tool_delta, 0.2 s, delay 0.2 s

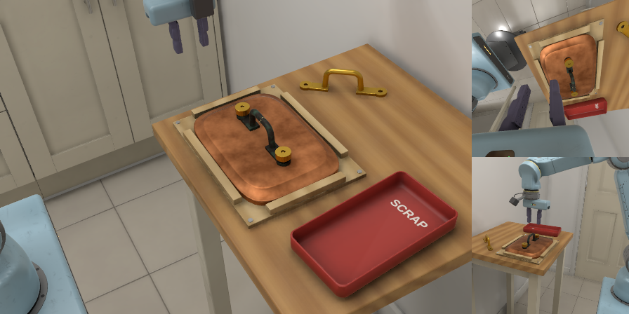R -103 530 882, 0 100 0, 92 0 39, 33. Camera 709, -6 67 74, 100 8 0

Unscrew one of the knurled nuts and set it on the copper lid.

R453541544500500596500
